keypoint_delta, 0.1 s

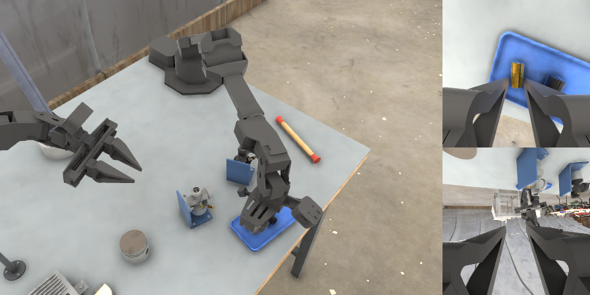R -180 566 431, 89 33 -32, 34 0 94, 28. L 75 727 394, -10 98 -16, 55 18 82, 21. Camera 748, -1 75 66, 100 1 0

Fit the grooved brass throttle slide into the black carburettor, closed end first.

R500500500499500500499499500 L499503499503500504503501504
